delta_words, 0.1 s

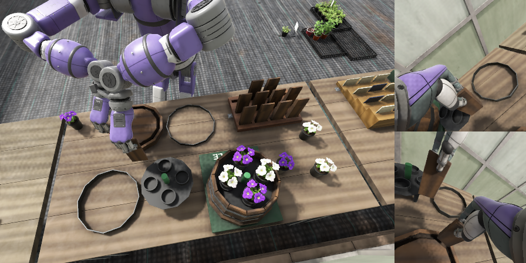R -355 662 421, -1 100 -1, -28 -2 -96, 7, tips 15 35 124, 21 57 126, 5 56 126, -12 53 122. L -251 590 309, -1 100 0, 0 0 100, 7, tips 15 -34 125, 21 -56 126, 4 -55 124, -12 -53 122. Base. Camera 838, -2 86 51, 100 3 0

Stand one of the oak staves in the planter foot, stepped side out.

R down 1 close 7t497517494i500489496m500496498r500496498 L right 0 close 7t498482494i499511496m500502499r501504498
